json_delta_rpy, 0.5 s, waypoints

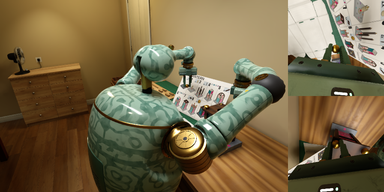R 582 -68 223, 0 0 -100, -91 -42 0, 23. L 600 316 242, -2 -1 -100, 82 -57 -1, 24. Base. Camera -216 -538 660, 45 81 -39, 86 -51 -6

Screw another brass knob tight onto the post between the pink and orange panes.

{"right": {"position": {"x": 1.1, "y": -0.9, "z": -0.7}, "rotation": {"roll": 0.4, "pitch": -0.2, "yaw": 44.6}, "grip": 0.31}, "left": {"position": {"x": 0.2, "y": 0.0, "z": 0.0}, "grip": 0.00}, "base": {"forward": 0.2, "left": -0.1, "turn_left": 0.0}}
